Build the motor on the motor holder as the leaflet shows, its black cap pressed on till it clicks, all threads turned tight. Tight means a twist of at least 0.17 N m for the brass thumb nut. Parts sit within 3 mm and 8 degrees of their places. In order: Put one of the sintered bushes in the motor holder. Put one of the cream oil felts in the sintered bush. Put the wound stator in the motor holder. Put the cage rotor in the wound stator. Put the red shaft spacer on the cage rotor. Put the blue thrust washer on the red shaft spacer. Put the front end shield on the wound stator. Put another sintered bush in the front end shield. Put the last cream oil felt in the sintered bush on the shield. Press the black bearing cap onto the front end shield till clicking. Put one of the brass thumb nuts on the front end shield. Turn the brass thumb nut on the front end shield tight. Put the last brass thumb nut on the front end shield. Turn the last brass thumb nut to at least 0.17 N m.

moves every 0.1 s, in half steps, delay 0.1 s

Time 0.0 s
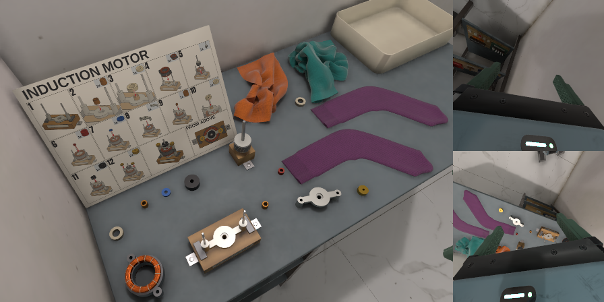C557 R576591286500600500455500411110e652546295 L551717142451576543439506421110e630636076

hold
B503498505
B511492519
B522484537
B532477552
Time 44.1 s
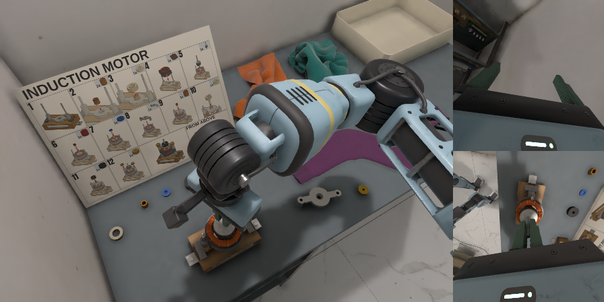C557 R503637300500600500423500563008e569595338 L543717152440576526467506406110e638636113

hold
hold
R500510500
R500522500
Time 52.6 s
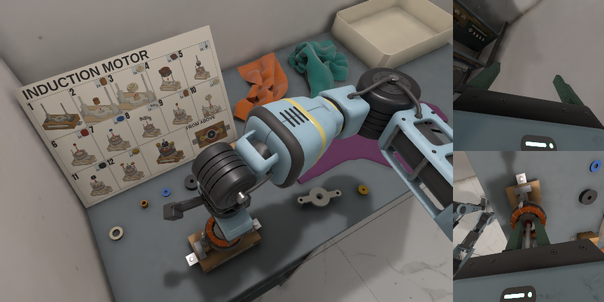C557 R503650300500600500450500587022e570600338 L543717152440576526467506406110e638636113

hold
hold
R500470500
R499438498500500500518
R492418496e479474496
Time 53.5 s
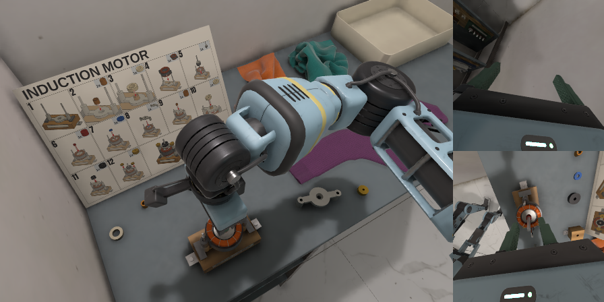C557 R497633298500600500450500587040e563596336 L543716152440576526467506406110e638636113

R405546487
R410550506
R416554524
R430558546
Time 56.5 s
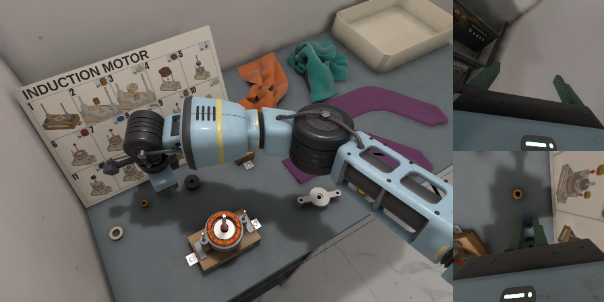C557 R467666330500600500450500587019e545607325 L543717152440576526467506406110e638636113

R563426457
R569430452
R570430449
R570432449
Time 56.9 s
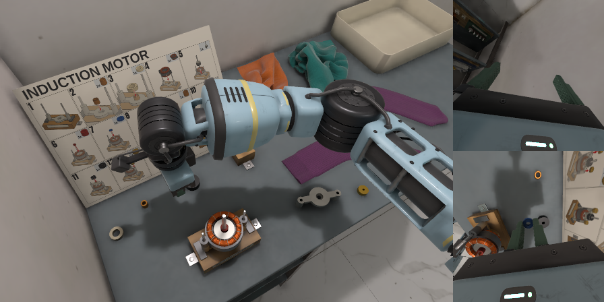C557 R480650321500600501450499587019e556600333 L543717152440576526467506406110e638636113

R570432449
R570432449
R570434449
R566440452
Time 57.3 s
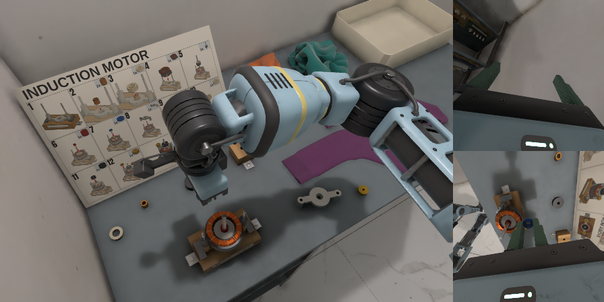C557 R494635311499600501450499587019e566596337 L543717152440576526467506406110e638636113

R552478463
R534518475
R516522487
R505508496
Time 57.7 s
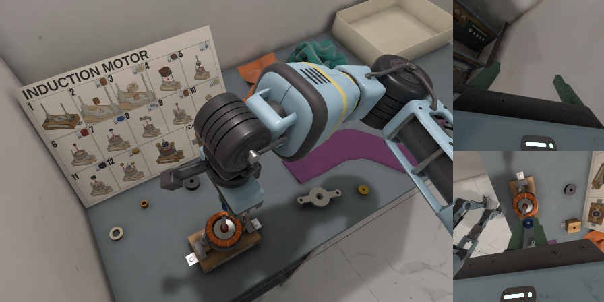C557 R506629303500600500450500587019e572594339 L543717152440576526467506406110e638636113

hold
R500500500
R497502500
R489504493
R482506487
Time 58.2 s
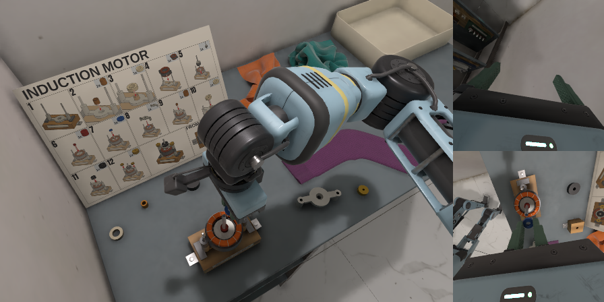C557 R506630302500600500450500587019e572594339 L543717152440576526467506406110e638636113

R484508490
R495510497
R500510500
R500512500
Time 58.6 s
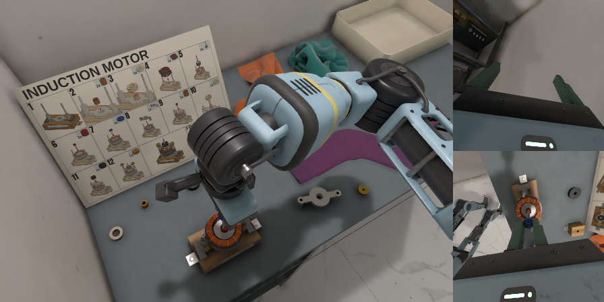C557 R503632300500600500450500587019e569595338 L543717152440576526467506406110e638636113

R500508500
hold
hold
R500518500
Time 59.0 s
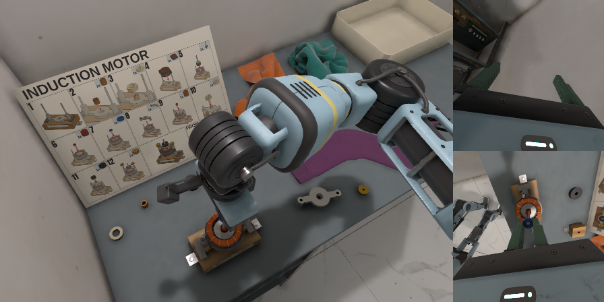C557 R503634300500600500450500587019e569595338 L543717152440576526467506406110e638636113

R500538500
R500546500
R500544500
R500542500e506504501
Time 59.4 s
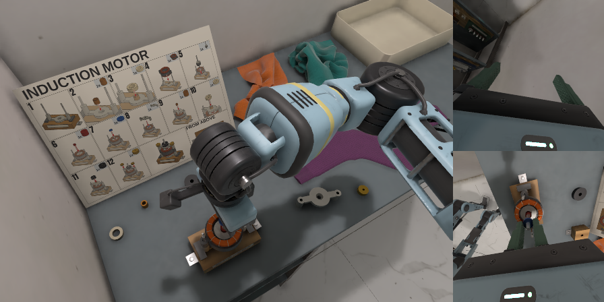C557 R503641300500600500450500587019e570598338 L543717152440576526467506406110e638636113

R500538500
R498524501
R500512500500500500512
R500502500
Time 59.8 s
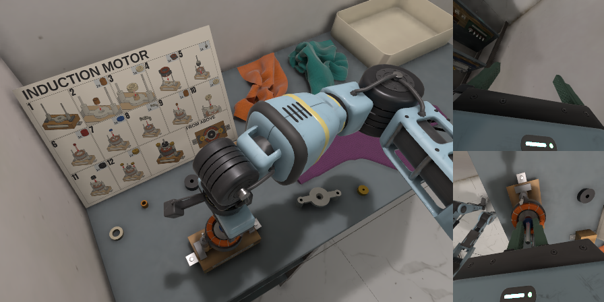C557 R503648300500600500450500587019e571598338 L543717152440576526467506406110e638636113

hold
hold
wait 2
R508476504500504500535
R520460509500506500500
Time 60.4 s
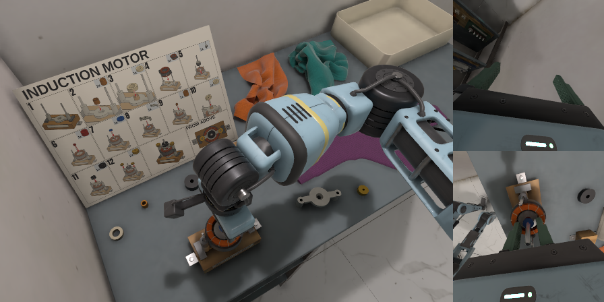C557 R503648300500600500450500587031e571598338 L543717152440576526467506406110e638636113

R549482520500510500500
R576516531500514500500
R590532538500514500500
R590534538500514500500
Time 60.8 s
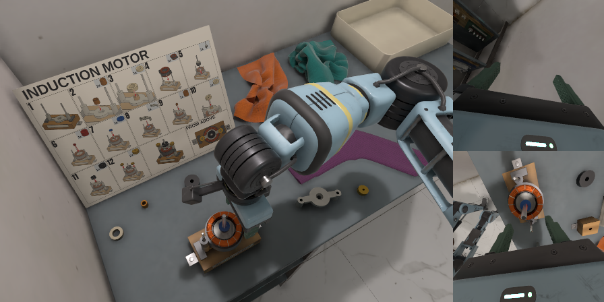C557 R513645305500600500457500590066e582595340 L543717152440576526467506406110e638636113

R587534538500514500500
R587534538500514500500
R588534537499514498500e595464480
R590534538499514498500e592462474
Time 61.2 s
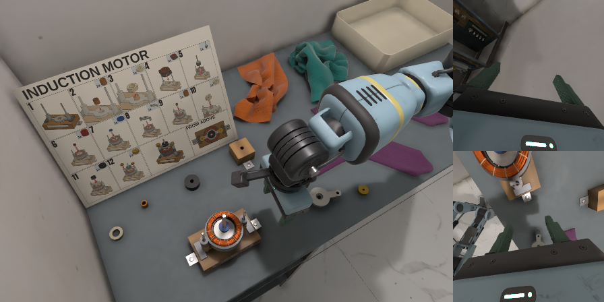C557 R532653313499600500466500594066e605587339 L543717152440576526467506406110e638636113

R587534538500512500500e587462468
R587534538500512500500e579460465
R573528531500512500500e563468467
R554518526500510500500e544476475
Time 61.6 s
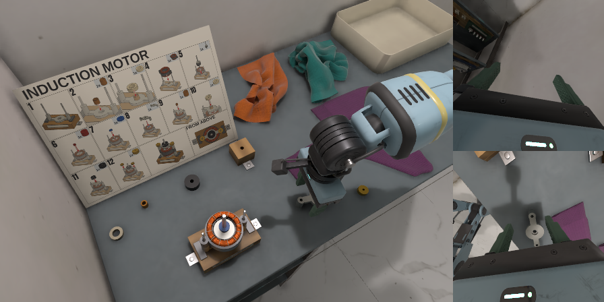C557 R552660321500600500476500597066e624579333 L543717152440576526467506406110e638636113

R531512513
hold
R500502500
hold
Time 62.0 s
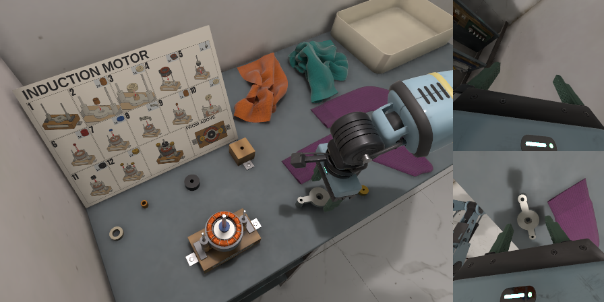C557 R560663324500600500480500598066e630576329 L543717152440576526467506406110e638636113

R500504500500500500493
R500520500
R499536498
R499530498
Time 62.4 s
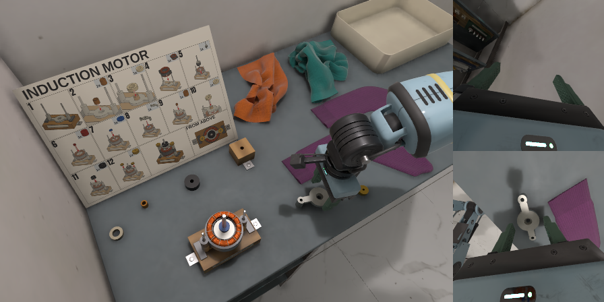C557 R560665324500600500480500598059e629576330 L543717152440576526467506406110e638636113

R499512498
R500502500
R500500500
R500500500500502500476
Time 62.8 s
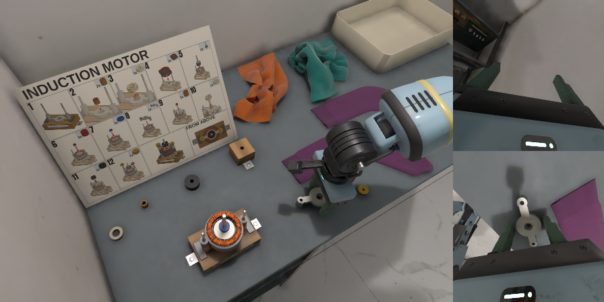C557 R559669324500600500480500598059e627577331 L543717152440576526467506406110e638636113

hold
hold
hold
hold
